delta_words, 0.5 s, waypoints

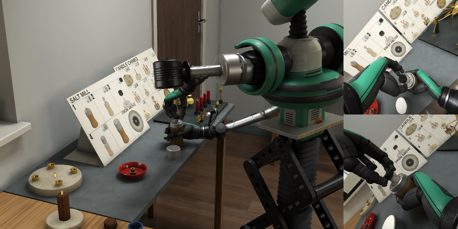R -16 834 1894, -81 10 -58, -59 -5 81, 0, tips 15 35 121, 22 58 123, 5 39 114, -12 51 119, -27 93 108. L 17 757 1912, 1 100 0, 81 -1 -58, 33, tips 15 -23 125, 23 -71 126, 6 -70 125, -10 -40 66, -21 -39 59. Base. Camera 899, 0 37 93, 100 0 0

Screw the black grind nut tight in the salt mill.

R right 0 tipaway 0t500529488i499486496m500498499r500499500l501501500 L away 1 ccw 54 open 1t500500500i500500500m500500500r500500500l500500500 B500500500
